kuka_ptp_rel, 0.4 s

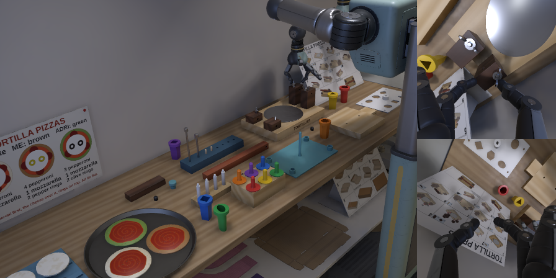R joints 134 56 -130 112 -80 20 9, 475 -352 322, 0 0 -100, -64 77 0, 25, tips 0 -22 144, 23 101 131, 0 21 146, -23 98 133. L joints 97 -4 -113 76 -68 13 37, 522 -75 159, -1 -2 -100, 71 71 -2, 35, tips 0 28 145, 23 -103 129, 0 -25 147, -23 -101 131. Torso joints 875. Base. Camera -748 1541 949, 68 -56 -47, -66 -75 -8

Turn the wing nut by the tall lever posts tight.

R: PTP_REL {A1 0.27, A2 -0.02, A3 0.16, A4 0.36, A5 -0.20, A6 0.12, A7 0.34}
R: GRIP(26.0)
L: PTP_REL {A1 -0.01, A2 0.61, A3 1.73, A4 5.89, A5 -1.02, A6 -3.04, A7 4.75}
L: GRIP(33.5)
L: SET_thumb({thumb_x 0.0, thumb_y -1.1, thumb_z 0.6})
SET_torso({t1 -1.2})
